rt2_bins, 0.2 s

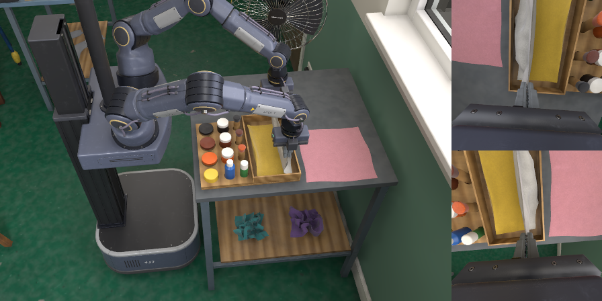R 565 -274 110, 0 8 -100, 100 -1 0, 2. L 563 -55 110, 0 -8 -100, -100 1 0, 2. Base. Camera 274 -1202 1238, 6 65 -76, 99 -10 -1

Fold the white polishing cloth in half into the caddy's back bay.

0 119 128 119 128 128 128 247 119 128 119 128 128 128 247 128 128 128
